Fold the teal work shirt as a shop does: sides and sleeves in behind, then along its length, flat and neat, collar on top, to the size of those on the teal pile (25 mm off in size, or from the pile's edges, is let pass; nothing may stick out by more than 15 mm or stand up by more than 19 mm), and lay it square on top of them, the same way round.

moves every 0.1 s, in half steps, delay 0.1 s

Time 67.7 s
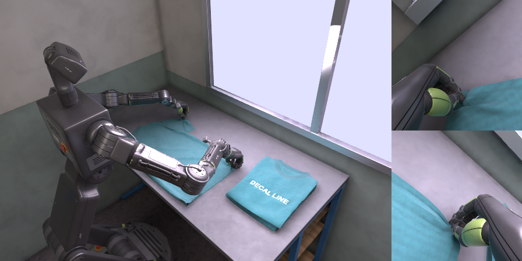C538 R528761516499600500573501568000t517551621i523560627m504554625r487549622l472552609e486691429 L464757622503600502427504432000t514442615i521453621m504449621r488440621l472437609e372694583

Rl500499500 L498490498t501528509i500485504m499488504r500497500l500498500
Lt501535509i500480504m500485503r500491500l500491500
Lt501535510i501479506
Rt499502500m500497499 Lt500535509i502477507
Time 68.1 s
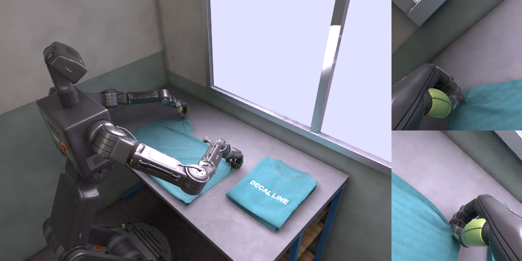C538 R528761516499600500573501568000t517550621i522560627m504554625r487549622l472551609e486691429 L464755622503600502427504432000t514443614i521453619m503447620r488432622l472430610e372694584

Li502476508m499486505
Lt499535509m499486505
Li502481505m501489503
Lt500508501i500495500
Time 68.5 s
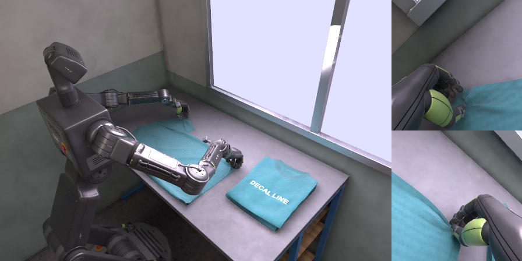C538 R528760516499600500573501568000t517550621i522560627m503554626r487549622l472551609e486691429 L464755622503600502427504432022t513471622i523433627m503434625r488428622l472426609e372694584

Lm501497500
Lt501500501i499500499
Lt501502501i499497500m500497500r500497500l500497500
Li499498499m500497500
Lt501502500
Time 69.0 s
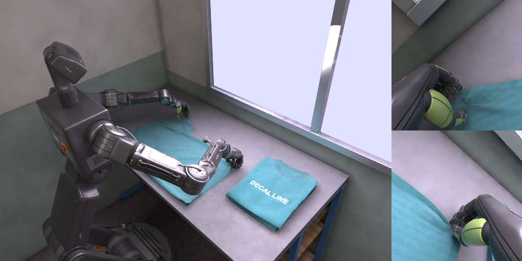C538 R528760516499600500573501568000t517550621i522560627m503554626r487549622l472551609e486691429 L464755622503600502427504432036t514479624i522428626m504428625r488428622l472426609e372694584

Lt501501501i499500499
Lt501503501i499497500m500497500r500497500l500497500
hold
hold
hold
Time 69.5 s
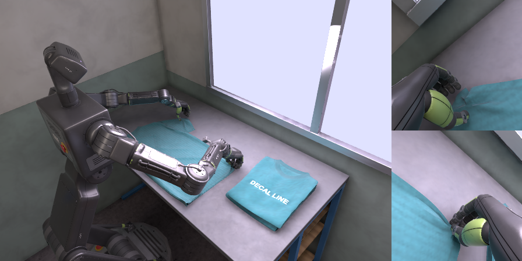C538 R528760516499600500573501568000t517550621i522560627m503554626r487549622l472551609e486691429 L464755622503600502427504432043t515482625i521424626m504424625r488423622l472421610e372694584

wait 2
L498500498
L496502498
L496506498
L496510498
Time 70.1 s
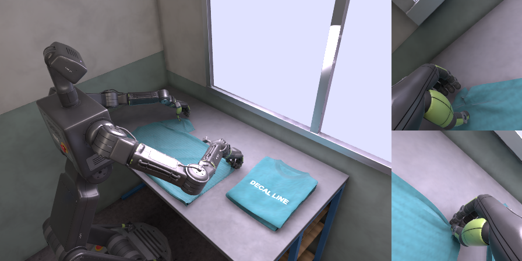C538 R528760516499600500573501568000t517550621i522560627m503554626r487549622l472551609e486691429 L464756621503600502427504432044t515483625i521424626m504423625r488423622l472421609e372694584

L496512496
L496514496
L496512496
L496510496
